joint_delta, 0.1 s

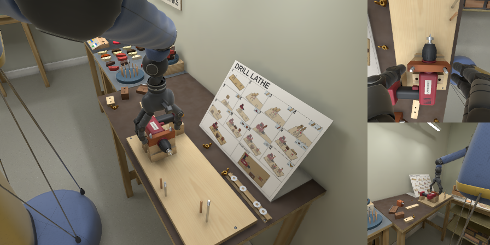R joints 95 69 -123 120 -63 -13 -38, 549 -454 141, 1 1 -100, -100 8 -1, 112, tips 0 -67 177, 15 67 178, -15 67 178. Torso joints 936. Base. Camera 244 -1098 749, 41 66 -63, 85 -53 0

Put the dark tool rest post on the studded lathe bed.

R520482502520480509548497t500503500i500498500m500497501 B500500500
